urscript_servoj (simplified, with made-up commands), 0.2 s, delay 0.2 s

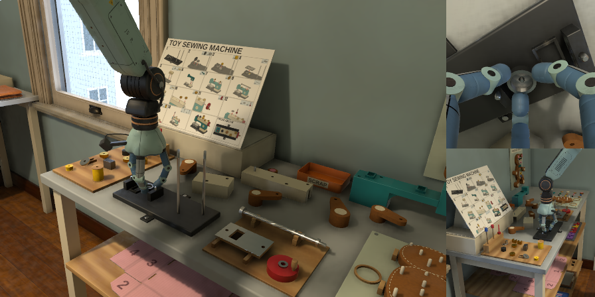R joints -8 38 99 -3 36 -19, 493 69 33, -1 -1 -100, 87 49 -1, 25, tips 0 -19 146, 18 10 146, -18 10 146. Torso joints 271. Base. Camera -25 -501 435, 77 52 -37, 58 -82 5
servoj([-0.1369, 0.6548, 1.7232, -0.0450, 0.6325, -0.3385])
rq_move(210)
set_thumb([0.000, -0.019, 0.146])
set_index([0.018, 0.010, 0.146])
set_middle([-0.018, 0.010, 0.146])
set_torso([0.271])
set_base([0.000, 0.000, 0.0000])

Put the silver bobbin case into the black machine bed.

servoj([-0.1366, 0.6679, 1.7226, -0.0458, 0.6193, -0.3383])
rq_move(236)
set_thumb([0.000, -0.016, 0.145])
set_index([0.014, 0.008, 0.144])
set_middle([-0.013, 0.008, 0.144])
